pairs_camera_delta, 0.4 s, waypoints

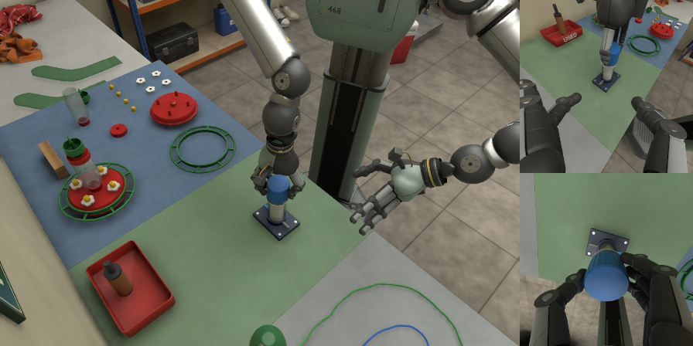R 45 38 905, 1 65 76, -88 -35 31, 53, tips 0 -36 145, 23 28 146, 0 35 147, -23 28 146. L 223 37 830, -80 23 56, 22 -75 63, 75, tips 0 47 145, 23 -100 131, 0 -45 147, -23 -100 131. Base. Camera 862, 0 -65 -76

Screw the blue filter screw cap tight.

R: position x=-1 y=+1 z=+1 rotation rx=+1.0 ry=+32.2 rz=+38.3 grip=-16 thumb thumb_x=+0 thumb_y=+18 thumb_z=-5 index index_x=+0 index_y=-4 index_z=-1 middle middle_x=+0 middle_y=-11 middle_z=-2 ring ring_x=+0 ring_y=-4 ring_z=-1 | L: position x=-1 y=+0 z=+0 grip=+1 thumb thumb_x=+0 thumb_y=+0 thumb_z=+0 index index_x=+0 index_y=-3 index_z=-3 middle middle_x=+0 middle_y=+0 middle_z=+0 ring ring_x=+0 ring_y=-3 ring_z=-3 | base forward=+0 left=+0 turn_left=+0.0
